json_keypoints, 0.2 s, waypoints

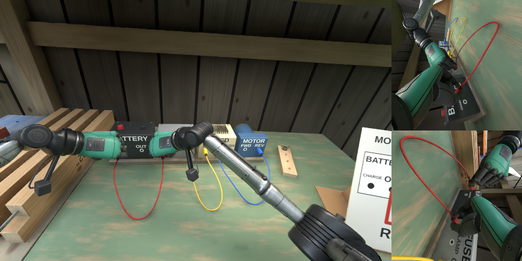R 654 -86 69, 62 -13 -78, 21 98 0, 3, tips 15 34 124, 16 60 125, 7 45 64, -10 43 57, -22 41 52. L 652 54 98, 66 -20 -72, 25 97 -4, 4, tips 15 -34 124, 16 -60 125, 7 -44 65, -10 -42 58, -22 -41 52. Base. Head -18 21. Camera 173 -29 464, 81 -29 -52, -30 -95 6
{"right": {"points": [580.4, -70.3, 161.8, 651.8, -97.8, 68.6, 656.8, -74.8, 68.6], "thumb": [14.8, 33.8, 123.9], "index": [15.6, 59.9, 125.1], "middle": [6.9, 44.7, 63.8], "ring": [-10.3, 42.8, 56.6], "little": [-21.9, 41.3, 51.5]}, "left": {"points": [572.7, 77.3, 184.4, 655.2, 65.0, 97.2, 649.4, 42.1, 98.2], "thumb": [15.4, -33.6, 124.2], "index": [15.7, -60.3, 125.3], "middle": [6.8, -44.0, 64.6], "ring": [-10.3, -42.0, 57.9], "little": [-21.9, -41.4, 52.4]}, "base": [0.0, 0.0, 0.000], "head": [-0.315, 0.366]}

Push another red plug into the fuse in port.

{"right": {"points": [584.8, -70.6, 161.3, 656.5, -96.6, 68.2, 660.9, -76.5, 68.2], "thumb": [15.3, 42.1, 121.4], "index": [16.7, 51.6, 122.4], "middle": [6.8, 44.6, 62.7], "ring": [-10.4, 43.0, 56.1], "little": [-21.0, 40.4, 52.0]}, "left": {"points": [572.7, 77.2, 184.4, 654.7, 63.1, 97.4, 649.8, 43.8, 98.2], "thumb": [15.8, -39.9, 122.3], "index": [16.5, -53.9, 123.7], "middle": [6.7, -44.6, 64.2], "ring": [-10.4, -41.9, 57.9], "little": [-21.0, -41.5, 51.8]}}
